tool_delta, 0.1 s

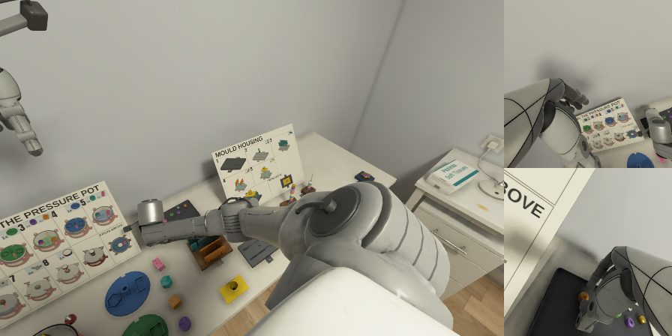R -402 789 546, -2 100 5, -49 -5 87, 10, tips 17 32 122, 18 69 123, 7 47 80, -11 43 71. L -370 199 313, 0 100 0, 78 0 -62, 104, tips 9 10 133, 25 -112 135, 6 -113 135, -11 -113 131. Base. Camera 803, 0 66 75, 100 0 0

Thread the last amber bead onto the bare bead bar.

R501498502500500500499t500500500i500500500m500500500r500500500 L500500500 B500500500
